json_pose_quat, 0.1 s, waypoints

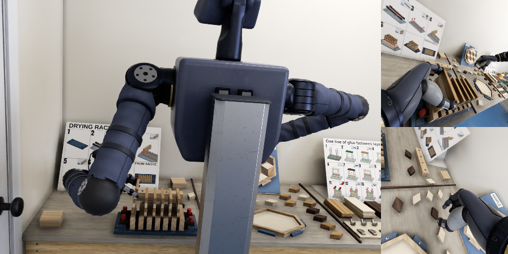R 389 -186 991, 0 0 -100, 73 68 0, 15, tips 15 26 124, 15 68 126, 6 43 74, -10 40 66, -21 39 59. L 230 231 1000, -4 -92 -39, -100 5 0, 84, tips 15 4 125, 24 -95 125, 6 -96 125, -10 -42 56, -22 -42 51. Base. Camera -907 236 1491, 96 -15 -22, -13 -99 9
{"right": {"position": [0.389, -0.186, 0.991], "rotation": [0.001, -0.401, -0.916, 0.000], "gripper": 0.015, "thumb": [0.015, 0.026, 0.124], "index": [0.015, 0.068, 0.126], "middle": [0.006, 0.043, 0.074], "ring": [-0.010, 0.040, 0.066], "little": [-0.021, 0.039, 0.059]}, "left": {"position": [0.230, 0.231, 1.000], "rotation": [0.401, 0.576, -0.602, 0.380], "gripper": 0.084, "thumb": [0.015, 0.004, 0.125], "index": [0.024, -0.095, 0.125], "middle": [0.006, -0.096, 0.125], "ring": [-0.010, -0.042, 0.056], "little": [-0.022, -0.042, 0.051]}, "base": [0.000, 0.000, 0.000]}

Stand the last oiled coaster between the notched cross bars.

{"right": {"rotation": [0.001, -0.398, -0.917, 0.002], "index": [0.015, 0.068, 0.125], "ring": [-0.010, 0.039, 0.065], "little": [-0.021, 0.039, 0.058]}, "left": {"position": [0.229, 0.208, 0.989], "rotation": [0.376, 0.595, -0.615, 0.355], "gripper": 0.070, "thumb": [0.015, -0.017, 0.126], "index": [0.023, -0.084, 0.126], "middle": [0.006, -0.086, 0.125], "ring": [-0.011, -0.042, 0.056], "little": [-0.021, -0.041, 0.051]}}
